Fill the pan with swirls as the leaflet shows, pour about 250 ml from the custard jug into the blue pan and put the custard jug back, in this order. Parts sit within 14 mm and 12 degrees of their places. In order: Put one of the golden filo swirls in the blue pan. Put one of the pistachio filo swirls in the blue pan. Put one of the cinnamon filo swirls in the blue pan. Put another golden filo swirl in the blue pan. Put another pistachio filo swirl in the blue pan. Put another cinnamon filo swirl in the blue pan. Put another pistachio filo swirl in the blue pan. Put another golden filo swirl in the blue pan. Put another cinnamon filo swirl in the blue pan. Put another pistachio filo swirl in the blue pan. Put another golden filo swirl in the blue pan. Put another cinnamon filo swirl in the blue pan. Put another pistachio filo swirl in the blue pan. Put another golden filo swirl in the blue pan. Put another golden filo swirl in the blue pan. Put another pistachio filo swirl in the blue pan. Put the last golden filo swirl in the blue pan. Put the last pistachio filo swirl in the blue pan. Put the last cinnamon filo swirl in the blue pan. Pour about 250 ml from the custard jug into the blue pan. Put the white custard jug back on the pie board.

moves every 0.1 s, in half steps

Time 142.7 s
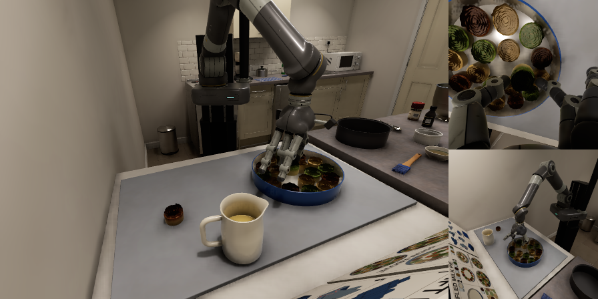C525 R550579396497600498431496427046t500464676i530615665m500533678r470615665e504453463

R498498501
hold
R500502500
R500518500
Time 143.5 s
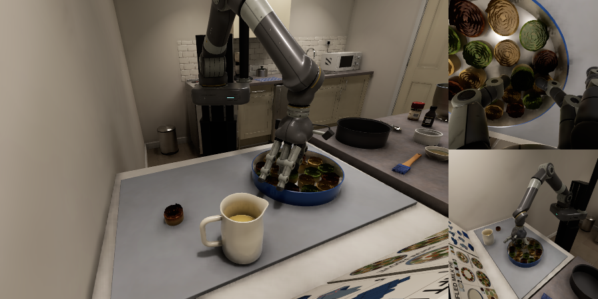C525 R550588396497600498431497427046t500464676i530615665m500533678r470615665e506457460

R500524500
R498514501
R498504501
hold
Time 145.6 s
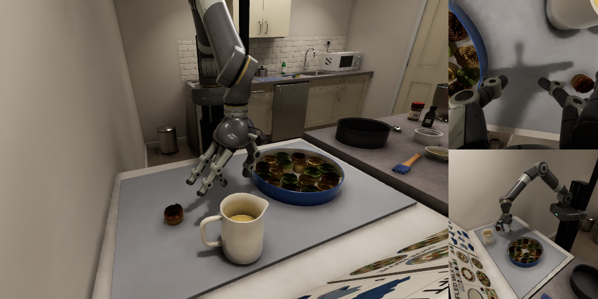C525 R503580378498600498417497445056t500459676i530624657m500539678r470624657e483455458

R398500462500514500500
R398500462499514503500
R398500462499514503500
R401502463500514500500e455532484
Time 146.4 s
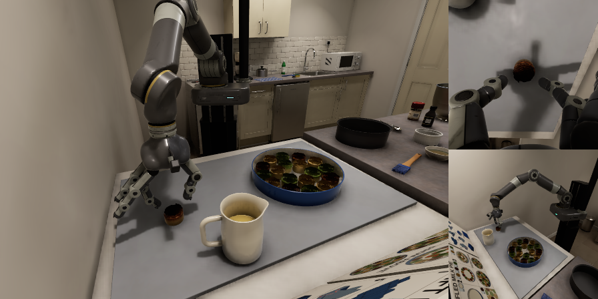C525 R462586363497600499408497461056t500459676i530624657m500539678r470625657e466470451

R499528498498502501500
R503510501
hold
hold
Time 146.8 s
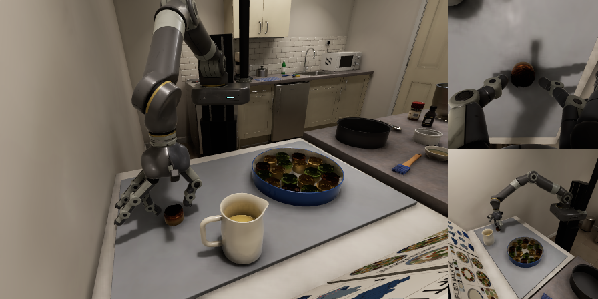C525 R462590363497600499408497462056t500459676i530624657m500539678r470625657e466472450

hold
hold
R500514500t500505500m500495500
R500528500
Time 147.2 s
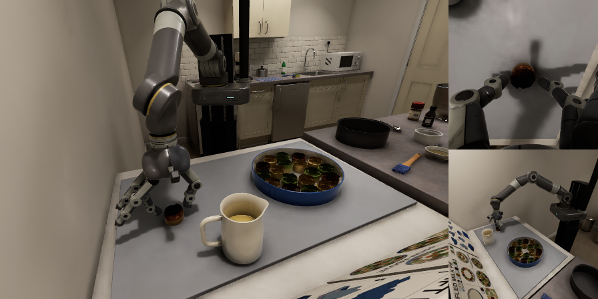C525 R462592363497600498408496462053t500461676i530624657m500537678r470625657e466472449

R499522498m500495500
Rt500501500m500500501
R501496502t500502500i500498502m500496499r500497502
R501492502i500495504r500495504
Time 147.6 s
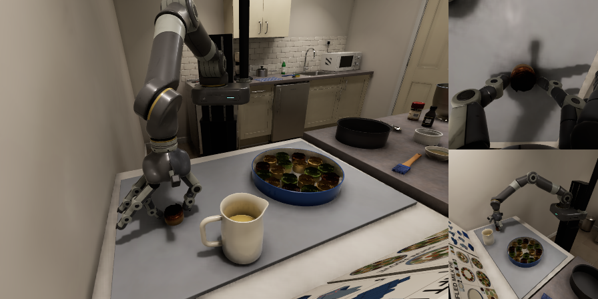C525 R462593363497600498408496462050t500462676i530624658m500536678r470623658e466474449

R500474500i500494505m500495499r500493506
R503454501i500494505r500494505
R518430508i500495504r500494505
R537420517t500503500i500495504
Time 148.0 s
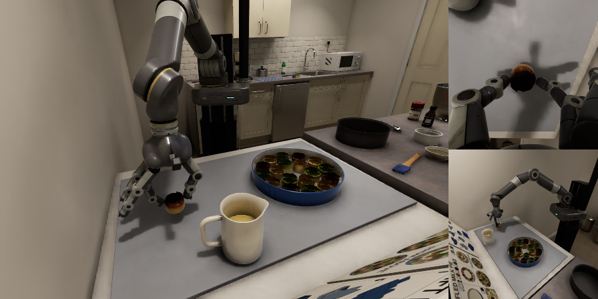C525 R465581364497600498408496462049t500462676i530617663m500535678r470616664e468467452

R565440532
R587472542
R598492544
R600498543e537470517
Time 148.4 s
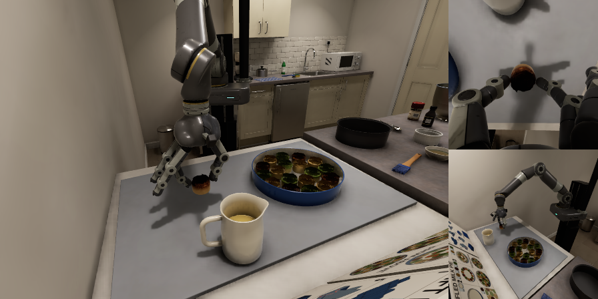C525 R481576372497600498408496462048t500463676i530614665m500535678r470614665e476456458

R599498546
R597500547
R599500546
R599500546502498499500
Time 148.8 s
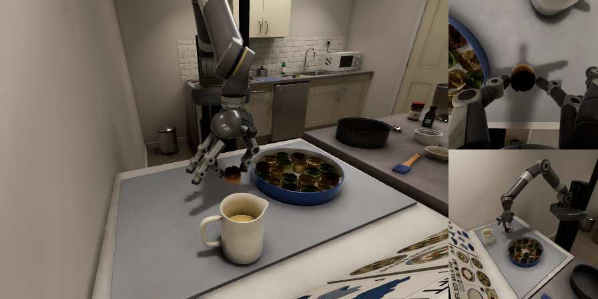C525 R506576383497600498408496462048t500463676i530614666m500534678r470614665e485450462

R597498547
R596500545
R598500544
R598500544e539494512
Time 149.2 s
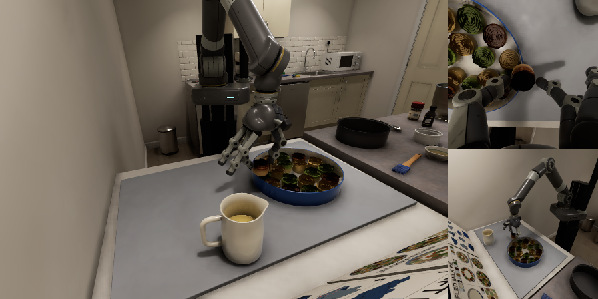C525 R528576394497600498408496461048t500463676i530614666m500534678r470614665e495447466

R597500547e539496512
R597500547e544498512
R599500546e546500511
R594504544e545504510
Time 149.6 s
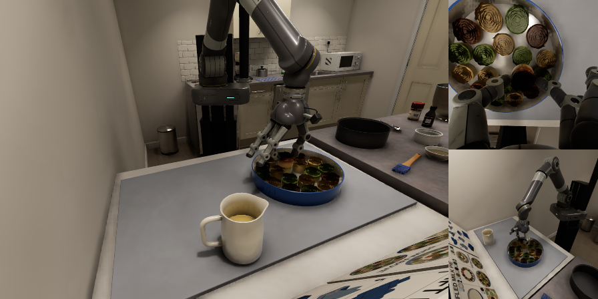C525 R547576403497600498408496461047t500463676i530614666m500534678r470614665e505447469

R569514532t500503499i500499501m500496499r500499500e536508503
R541522520e524512496
R518514508e511508495
R505504502
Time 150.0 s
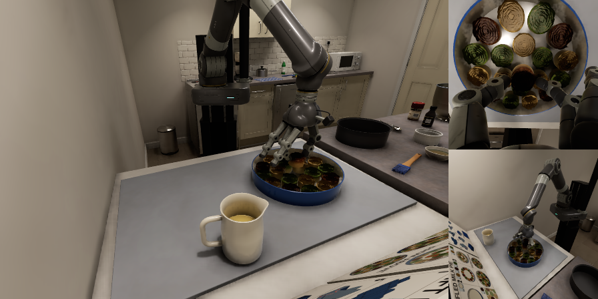C525 R558579408496600499408496461046t500464676i530613666m500534678r470613666e511449469

hold
hold
R497516499
R497532499
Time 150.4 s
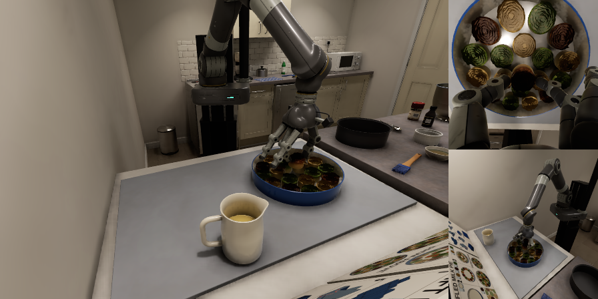C525 R558582408497600499408497461046t500464676i530613666m500534678r470613666e511449468

R498540501
R500538500
R499532503
R500524500
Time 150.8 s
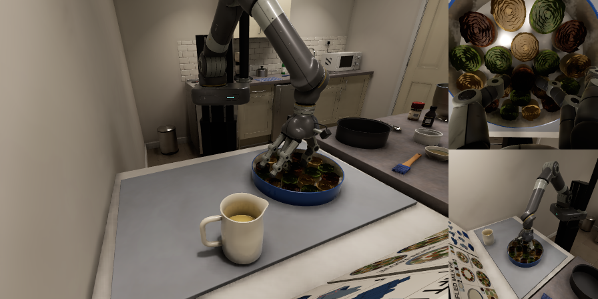C525 R558589408497600499408497461046t500464676i530613666m500534678r470613666e513453465

R498512501
hold
R500498500
R500500500
Rm500498500
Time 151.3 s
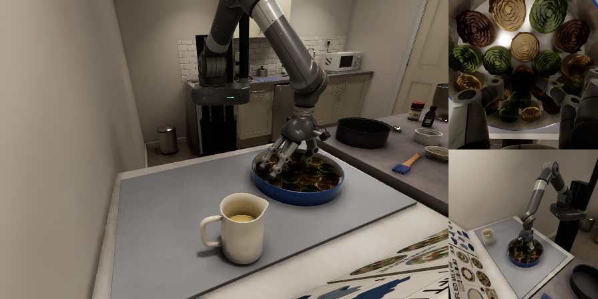C525 R558590408497600499408497461046t500464676i530613666m500534678r470613666e514454465

Rt500501500m500499500
R500500500t500499500m500501500
Rt500497500m500502500
R500494500t500496500m500503500
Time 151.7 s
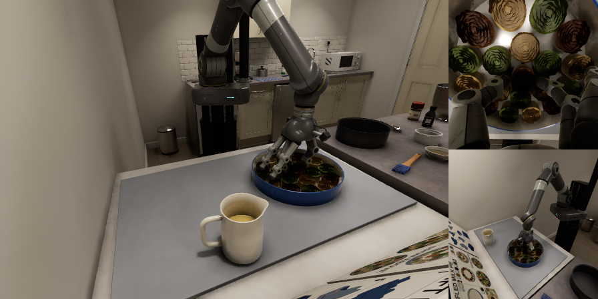C525 R558590408497600499408497461049t500463676i530613666m500535678r470613666e514454465

R500474500t500496500m500504500
R498452501m500503500
R498428501t500498500i500506496r500505496
R497408499500502500500t500498500i500509493m500501500r500508494
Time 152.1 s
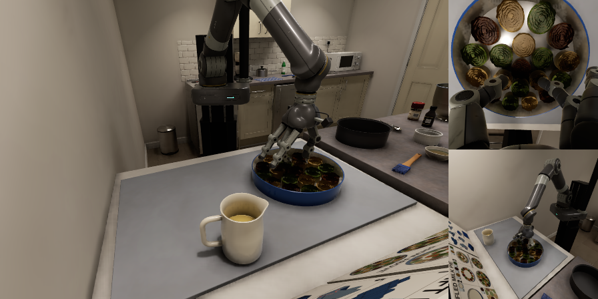C525 R558578408497600498408497462055t500460676i530616664m500538678r470616664e512449469

R491400489500510500500i500509493r500508494
R481406475502518499500i500506495m500501500r500506496e476474521
R473432461502526499500i500504497r500504497e477490503
R466458453502532499500r500502498e484502493
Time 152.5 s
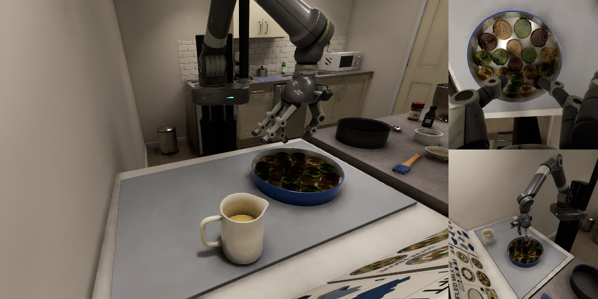C525 R553560402498600499403497477057t500459676i530624658m500539678r470624658e507442474

R464478450501536497500i500501499
R464490450501536497500r500503497
R463496452501534497500i500502498r500503497
R463500452501534497500r500503497
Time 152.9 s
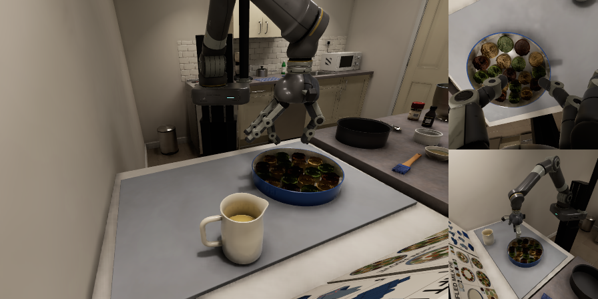C525 R545558391500600500400499504057t500459676i530623659m500539678r470621661e505445470

R462500451499536498500r500503497
R465500452499536498500i500503497r500503497
R465500452497534497500r500503497
R464500450497534497500
